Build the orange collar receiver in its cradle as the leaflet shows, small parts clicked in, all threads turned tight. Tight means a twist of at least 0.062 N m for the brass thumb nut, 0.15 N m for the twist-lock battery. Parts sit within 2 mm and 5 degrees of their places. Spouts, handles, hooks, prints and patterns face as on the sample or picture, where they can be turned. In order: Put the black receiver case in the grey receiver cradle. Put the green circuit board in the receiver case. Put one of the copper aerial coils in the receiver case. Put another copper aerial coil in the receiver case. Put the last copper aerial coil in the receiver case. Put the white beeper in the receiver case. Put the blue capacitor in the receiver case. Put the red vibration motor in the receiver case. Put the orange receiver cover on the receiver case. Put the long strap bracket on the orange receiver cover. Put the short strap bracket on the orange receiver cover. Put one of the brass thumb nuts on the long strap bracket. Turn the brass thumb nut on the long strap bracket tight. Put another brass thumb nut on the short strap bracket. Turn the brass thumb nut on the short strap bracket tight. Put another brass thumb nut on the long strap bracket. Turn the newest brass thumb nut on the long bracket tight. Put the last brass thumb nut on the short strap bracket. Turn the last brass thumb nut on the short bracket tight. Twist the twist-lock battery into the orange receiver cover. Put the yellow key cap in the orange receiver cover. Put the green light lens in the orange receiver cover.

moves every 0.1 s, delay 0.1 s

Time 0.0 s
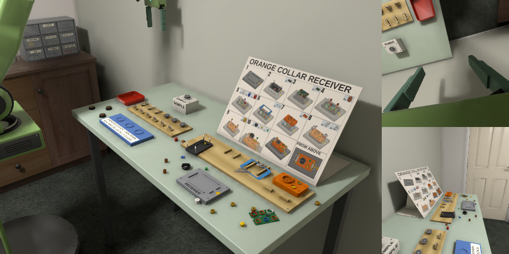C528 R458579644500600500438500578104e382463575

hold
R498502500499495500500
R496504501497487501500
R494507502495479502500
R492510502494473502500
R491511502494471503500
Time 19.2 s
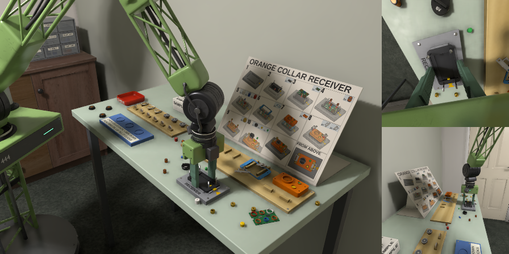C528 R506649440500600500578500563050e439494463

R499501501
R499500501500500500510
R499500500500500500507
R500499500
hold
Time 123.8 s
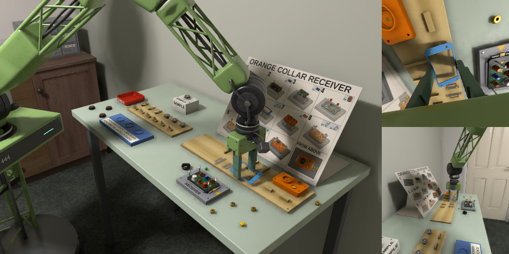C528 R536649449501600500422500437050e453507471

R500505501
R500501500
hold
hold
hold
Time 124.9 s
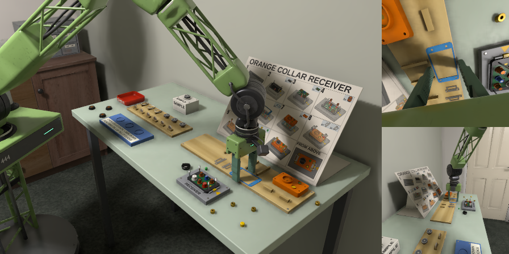C528 R536651449501600500422500437056e454508470

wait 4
R502499499500500500507
R503498497
R503499497
R501500499500501500491
R501502500
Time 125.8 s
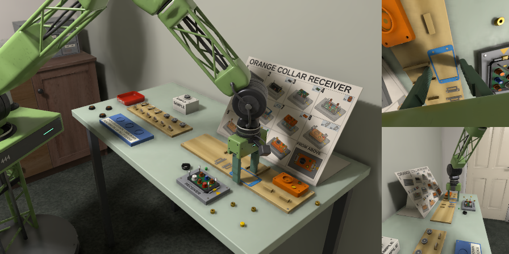C528 R537650448500600500422500437063e454509470

R500503500
hold
hold
R500501500500500501496
hold
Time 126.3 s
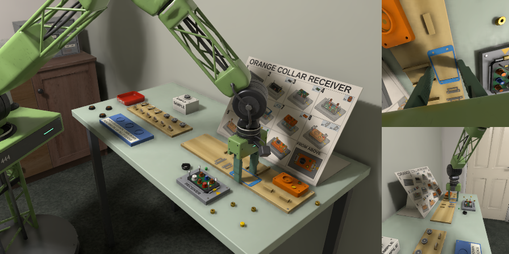C528 R537651448500600500422500438052e454509470

hold
hold
R500494500
R499485500
R495474498
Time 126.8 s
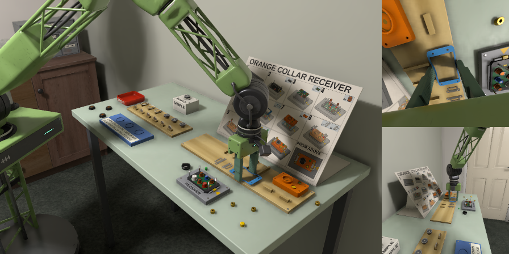C528 R537650449500600500422499438050e454509470

R487468496
R473474493
R460485489
R454494487
R454498488
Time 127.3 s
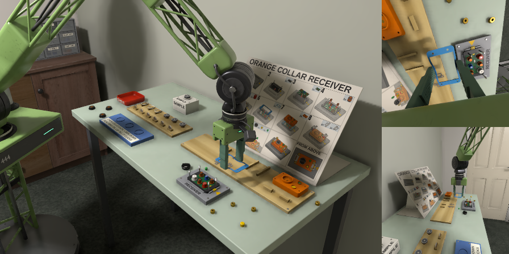C528 R523638445500600500422500438050e444497469

R460502490
R468505491
R479508494
R489509497
R495508498
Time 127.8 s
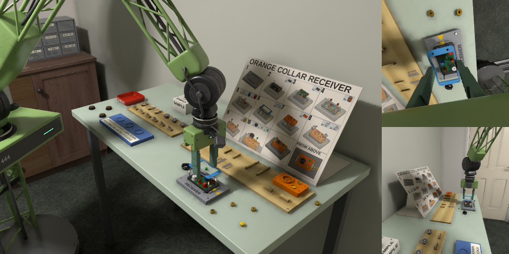C528 R506640441500600500422500438050e435489466

R498505500
R500503500
R501502500500499500500
hold
R500500500
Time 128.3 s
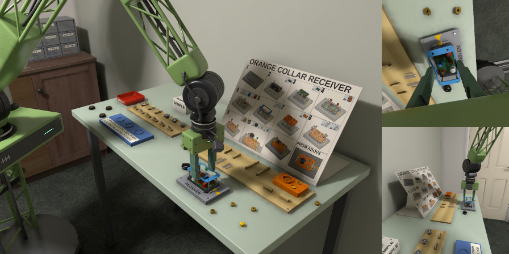C528 R506642440500600500422500437050e435490465

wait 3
R500502500
R500504500
R500508500
R500510500
R500511500
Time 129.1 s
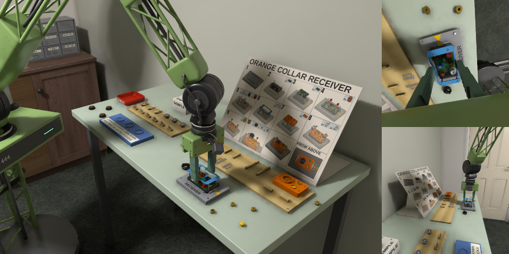C528 R506644440500600500422500437050e436491464

R500510500
R500507500
R500504500
hold
hold
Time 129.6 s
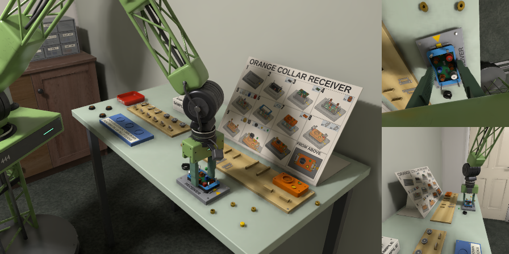C528 R506648440500600500422500437050e439494464

hold
R500499500500500500507
hold
R500499500
hold
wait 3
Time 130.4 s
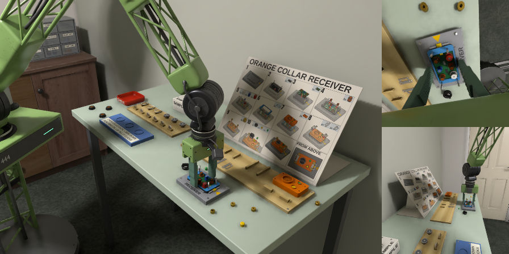C528 R506648440500600500422500437057e438494464

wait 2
R500496500
R500492500
R500484500
R502479500
R513477499
R526481498500500500506
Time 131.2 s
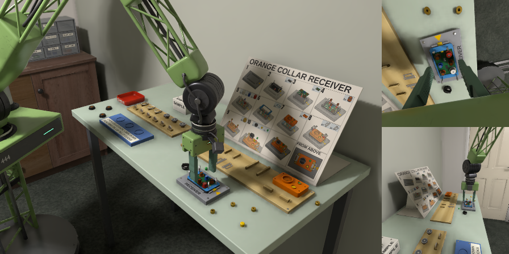C528 R506642440500600500422500437057e435490465

R541489498
R552495497
R558501497
R558501497
R557500497
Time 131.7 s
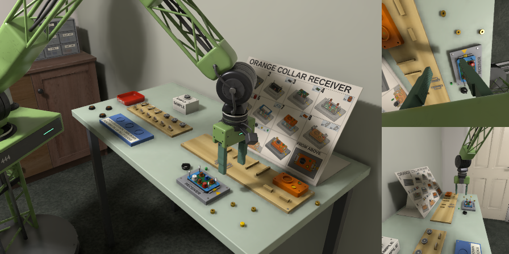C528 R529636439499600500422499437063e444499466

R557501496
R556502496
R553504497
R542511498
R529516499
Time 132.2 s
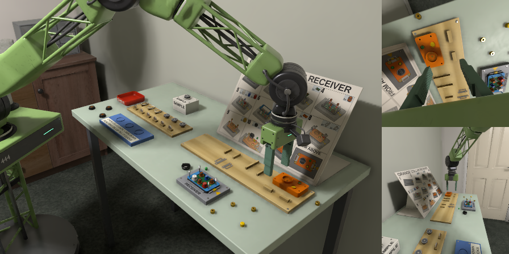C528 R558637437499600500422499437063e460519465

R515516499
R506512499
R501507499
R500504500
R500502500
